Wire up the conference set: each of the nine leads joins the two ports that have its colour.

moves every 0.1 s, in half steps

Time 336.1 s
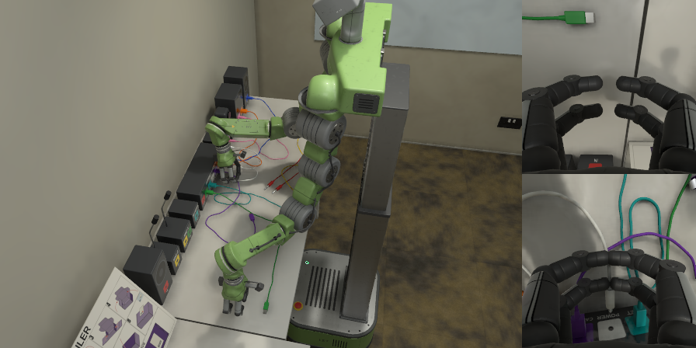C544 R458840593520595478477482404000t519495629i518505629m482508631r482493632e522780611 L468831444500600500477500403013t519515630i518485631m482485630r482515631e519786499

R487492505500500504500
R475486509499500507500
R475492509
R485502506
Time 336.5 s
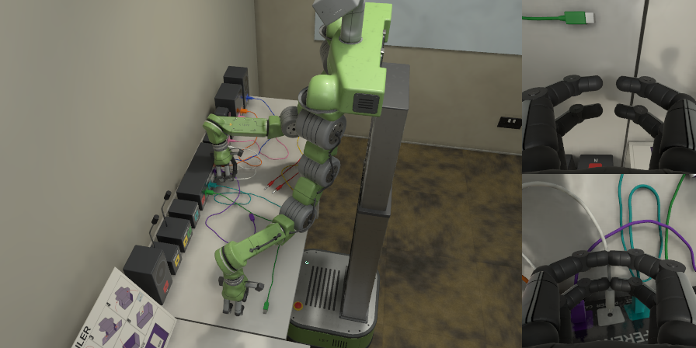C544 R453839594517596477477482404000t519495629i518505629m482508631r482493632e520779611 L468831444500600500477500403013t519515630i518485631m482485630r482515631e519786499

R489504504
R490506503
R490502503
R491496505
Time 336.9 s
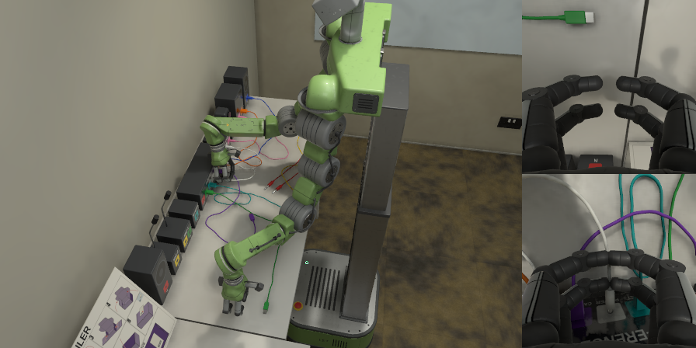C544 R451840595517596477477481404000t519495629i518505629m482508631r482493632e517778612 L468831444500600500477500403013t519515630i518485631m482485630r482515631e519786499

R488494507
R485494506
R487494505m500474479
hold
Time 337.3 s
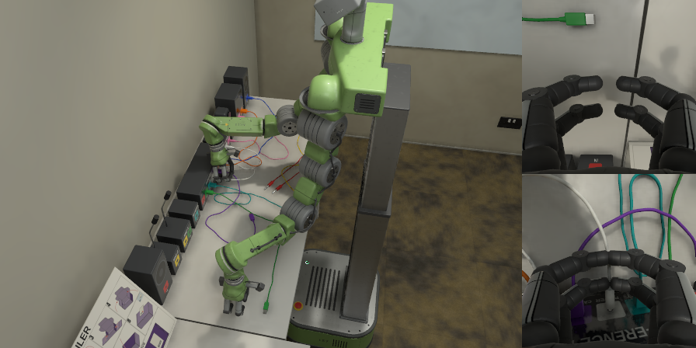C544 R450840595518596477477481405000t519495629i518505629m482508631r482493632e516777612 L468831444500600500477500403013t519515630i518485631m482485630r482515631e519786499

hold
hold
R489494504512500500500
R487492505522500499500
